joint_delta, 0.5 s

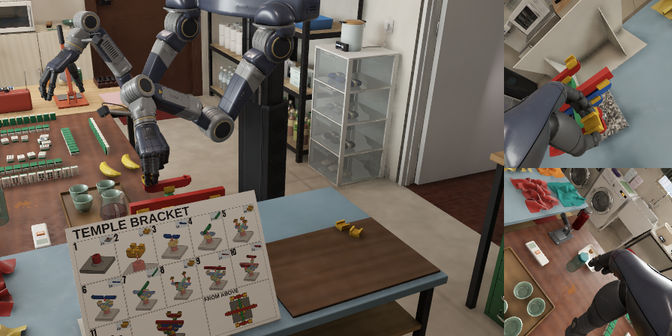R joints 12 45 4 104 7 -113 -11, 521 -281 318, 0 0 -100, 100 0 0, 96, tips 15 -12 123, 21 106 124, 4 106 125, -13 107 122, -28 104 102. L joints -20 44 12 75 -45 -103 62, 575 208 204, 0 -1 -100, -37 -93 1, 25, tips 15 -26 124, 23 -65 125, 7 -66 125, -10 -43 56, -22 -42 51. Torso joints 687. Base. Camera 1340 1281 837, -67 -61 -42, -68 73 1

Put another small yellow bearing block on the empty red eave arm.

L500500500500500500500505t500503500i500497500m500497500r500500500l501501501 B500500500
